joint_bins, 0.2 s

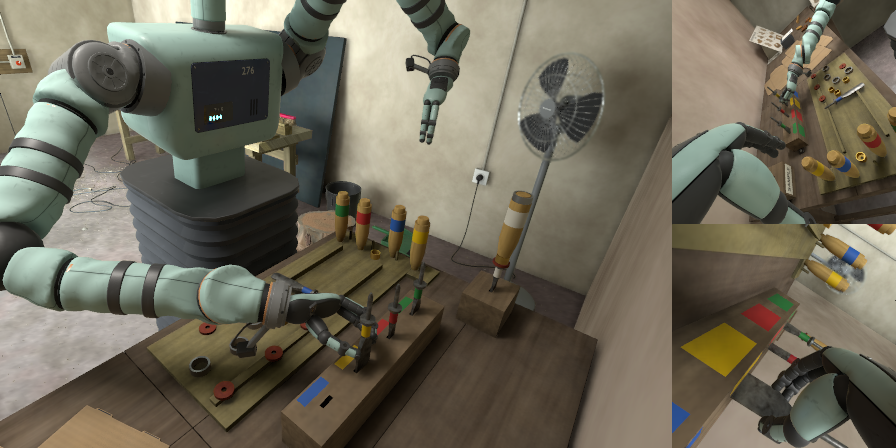R joints 30 51 -43 101 4 -7 -26, 571 -165 94, 96 3 -26, -2 100 5, 24, tips 13 20 104, 20 58 106, 6 55 105. L joints 147 12 145 119 51 98 6, 411 268 278, 0 0 -100, -42 91 0, 81, tips 13 10 103, 20 -89 104, 5 -89 105. Torso joints 252. Base. Camera 771 -494 491, -54 69 -48, 77 64 5

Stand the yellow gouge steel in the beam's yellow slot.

124 121 129 117 121 140 123 30 128 128 128 128 128 128 128 128 128 128 128 128 128 128 128 128 255 128 128 128 128 128 128 128 128 128 128 128 128 128
